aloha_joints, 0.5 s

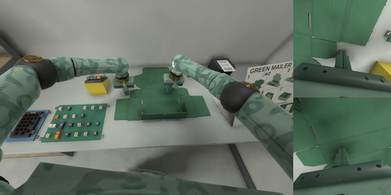R joints 74 4 -80 37 103 -88 48, 597 -80 15, -2 13 -99, -16 98 13, 0. L joints 84 24 -106 67 109 -77 76, 555 177 12, 0 -1 -100, -16 99 -1, 0. Torso joints 334. Base. Head 6 54. Camera 138 8 561, 58 6 -81, 11 -99 0
[1.470, 0.424, -1.856, 1.177, 1.898, -1.346, 1.335, 0.00, 1.298, 0.076, -1.403, 0.650, 1.797, -1.533, 0.836, 0.00, 0.334, 0.000, 0.000, 0.000, 0.105, 0.944]

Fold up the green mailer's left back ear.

[1.468, 0.395, -1.852, 1.155, 1.903, -1.354, 1.336, 0.05, 1.287, 0.048, -1.399, 0.585, 1.790, -1.516, 0.791, 0.00, 0.333, 0.000, 0.000, 0.000, 0.105, 0.944]
